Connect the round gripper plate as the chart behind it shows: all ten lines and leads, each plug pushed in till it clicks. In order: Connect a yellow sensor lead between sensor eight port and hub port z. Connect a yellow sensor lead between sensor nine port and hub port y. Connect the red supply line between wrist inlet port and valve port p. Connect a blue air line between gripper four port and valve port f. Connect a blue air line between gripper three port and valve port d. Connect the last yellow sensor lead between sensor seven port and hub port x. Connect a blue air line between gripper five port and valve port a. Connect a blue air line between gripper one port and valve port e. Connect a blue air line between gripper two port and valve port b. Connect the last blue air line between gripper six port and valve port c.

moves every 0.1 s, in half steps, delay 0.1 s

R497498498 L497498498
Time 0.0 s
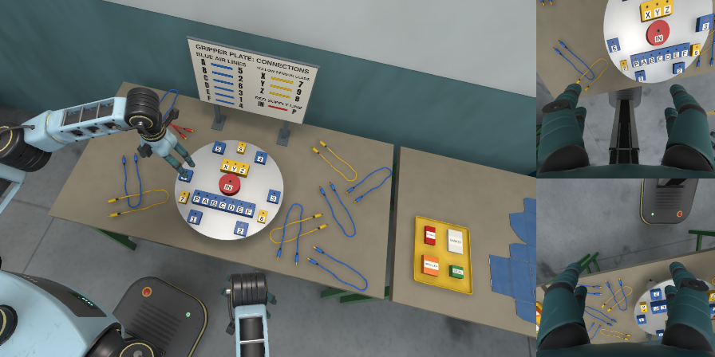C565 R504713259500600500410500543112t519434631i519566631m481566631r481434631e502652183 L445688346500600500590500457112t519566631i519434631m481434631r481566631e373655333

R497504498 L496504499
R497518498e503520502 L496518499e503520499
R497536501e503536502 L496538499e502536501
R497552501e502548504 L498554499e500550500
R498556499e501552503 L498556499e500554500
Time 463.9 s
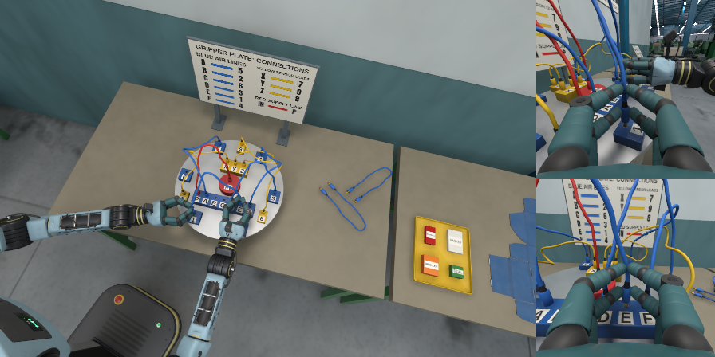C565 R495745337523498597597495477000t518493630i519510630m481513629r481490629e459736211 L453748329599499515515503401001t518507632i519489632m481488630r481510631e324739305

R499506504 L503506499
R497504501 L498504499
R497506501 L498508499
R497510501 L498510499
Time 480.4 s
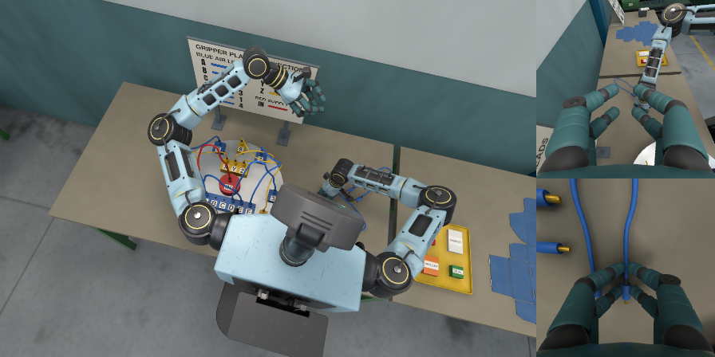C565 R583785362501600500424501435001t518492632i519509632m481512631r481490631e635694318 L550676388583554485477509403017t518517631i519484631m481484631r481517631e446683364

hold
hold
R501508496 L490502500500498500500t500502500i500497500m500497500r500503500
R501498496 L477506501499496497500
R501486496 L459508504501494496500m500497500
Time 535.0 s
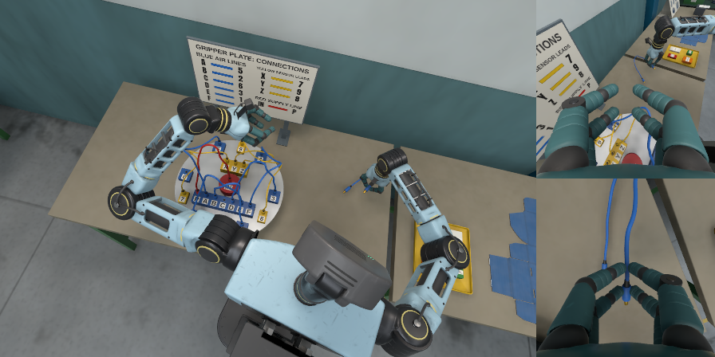C565 R618750363513598513579498438001t518493631i519511631m481513631r481490630e640702285 L512680369578556527529505404017t518517631i519483631m481483631r481517631e423698318

R488370497520454482500 L493506493489494502500
R485370494518458488500 L495508494489494502500
R484370492517462492500e520446489 L495508494488494499500
R483370489516466498500 L495508494488494499500
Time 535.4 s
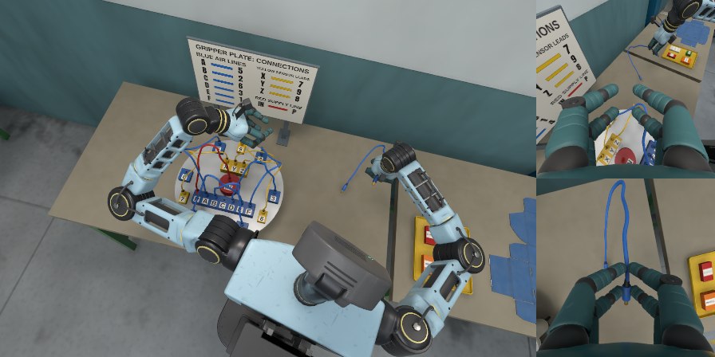C565 R615728363516595528592496460001t518494631i519511631m481513631r481490630e644693283 L510681368577559525532499405017t518517631i519483631m481483631r481517631e423699318

R483368486512472503500 L495508494487492498500
R481370485508478510500 L496508495485492497500
R482376483505484513500 L496508495485490497500
R484396484502490516500 L498508496486492495500
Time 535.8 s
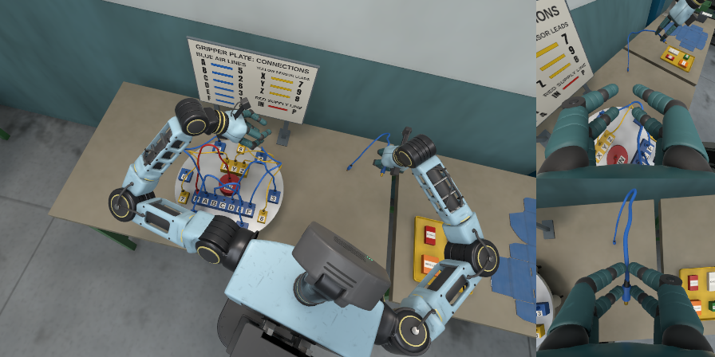C565 R612705361508593536596502474001t518494631i519511631m481513631r481490630e645685282 L509683368577560524537490408017t518517631i519483631m481483631r481517631e423700318

R487420487500496514500 L498506496489494498500
R492452490 L499504497494496498500
R497478493499500504500 L499500497
hold
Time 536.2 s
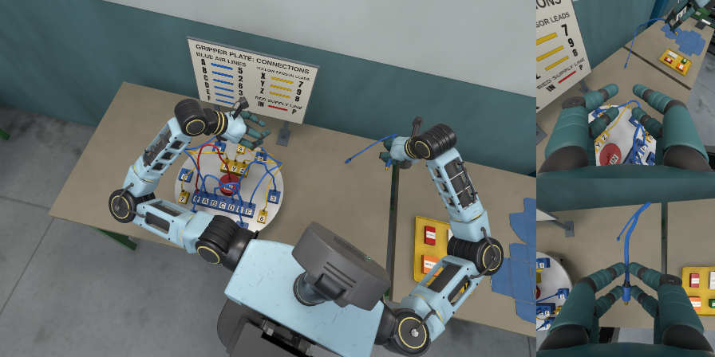C565 R610695360501594535597508475001t518494631i519511631m481513631r481490630e644681283 L509684368577560524540485409017t518517631i519483631m481483631r481517631e423701317

hold
hold
hold
hold
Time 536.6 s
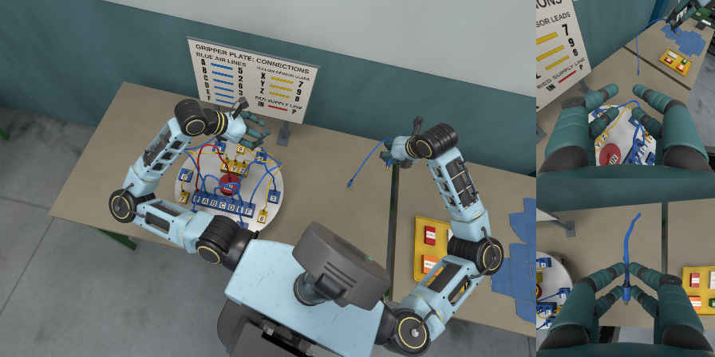C565 R610695360501594535597508475001t518494631i519511631m481513631r481490630e644681283 L509684368577560524540485409017t518517631i519483631m481483631r481517631e423701317

B498499501
B491497504
B480494510
R498496489 B469490515
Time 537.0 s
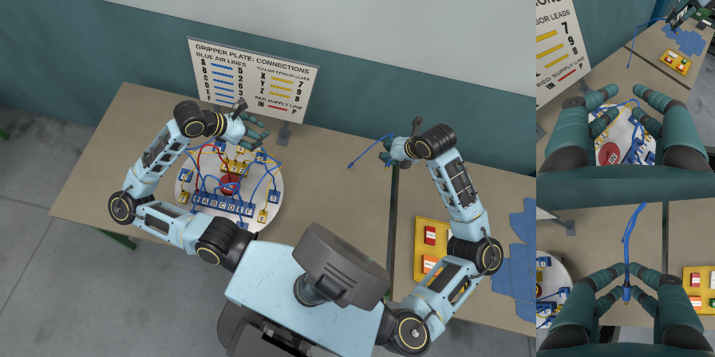C565 R608695358500594535597508477001t518494631i519511631m481513631r481490630e643681280 L507684365576560524541485410017t518517631i519483631m481483631r481517631e422701311

B459486520
B450483524
B444481527
B441479529
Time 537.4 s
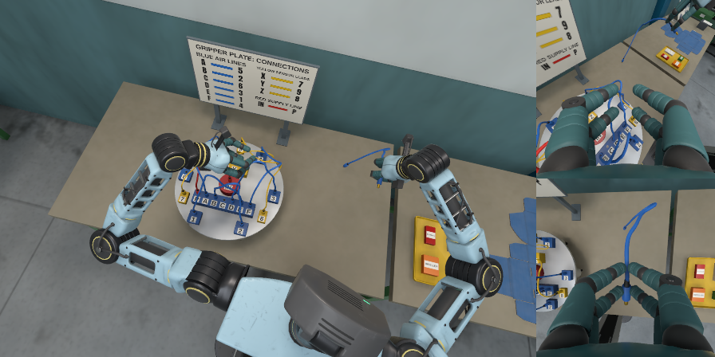C565 R597695339498593535598508484001t518494631i519511631m481513631r481490630e638681266 L496684339574560530547485413017t518517631i519483631m481483631r481517631e415701281

B441479529
B443480528
B446481526
B452483524
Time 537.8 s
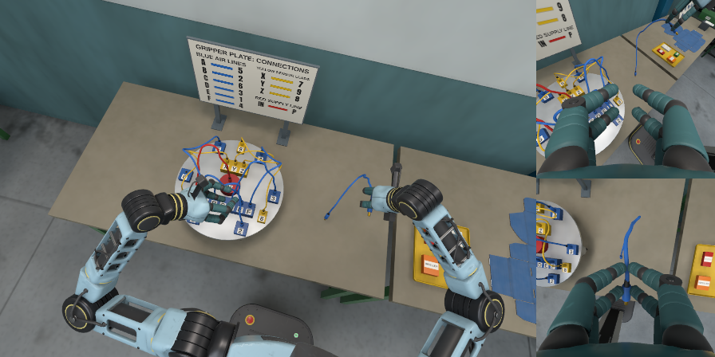C565 R587695318495594535599508492001t518494631i519511631m481513631r481490630e634681249 L486684309572560536554485417017t518517631i519483631m481483631r481517631e411701245

B461487520
B471491514
B482494508
hold
